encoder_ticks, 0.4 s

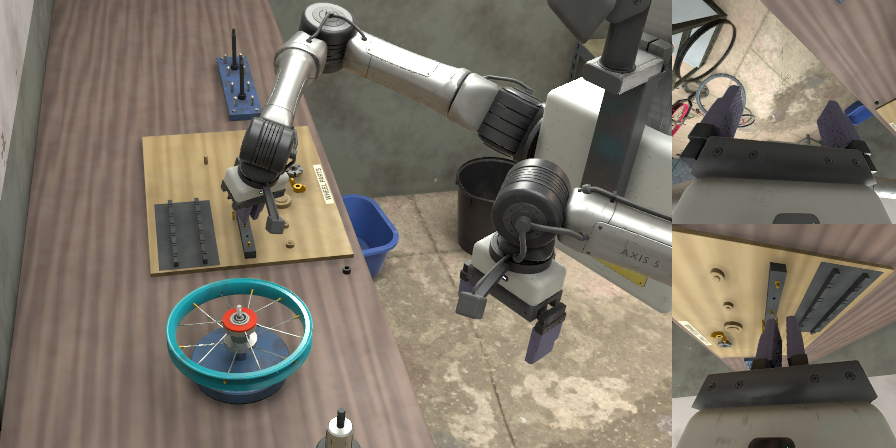R joints 121 67 -123 111 -97 96 -43, 462 -446 952, -1 -37 -93, 99 -11 3, 10. L joints 122 32 -98 94 118 -97 62, 500 136 1140, 0 0 -100, 0 -100 0, 94. Torso joints 224. Base. Camera 1157 561 1830, -54 -60 -60, -77 64 5
3421,2806,647,3311,949,3141,1559,10,3440,2412,932,3119,3390,941,2754,94,224,0,0,2048

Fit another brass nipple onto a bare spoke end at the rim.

3439,2921,626,3362,819,3127,1318,10,3440,2412,932,3118,3389,940,2753,94,224,0,0,2048
